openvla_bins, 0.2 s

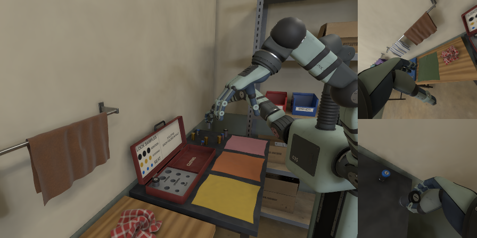R 232 24 1624, 1 95 30, -60 -24 76, 26, tips 13 18 104, 20 57 105, 5 57 105, -8 35 48. L 142 -13 508, 2 95 30, 99 -7 14, 81, tips 13 10 103, 18 -89 104, 3 -89 105, -11 -90 102. Base. Camera 616, -2 -95 -30

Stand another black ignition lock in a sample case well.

123 114 109 128 125 127 36 128 128 128 128 128 128 128 128 128 128 129 127 128 128 128 128 128 128 255 128 128 128 128 128 128 128 128 128 128 128 128 128 128 128
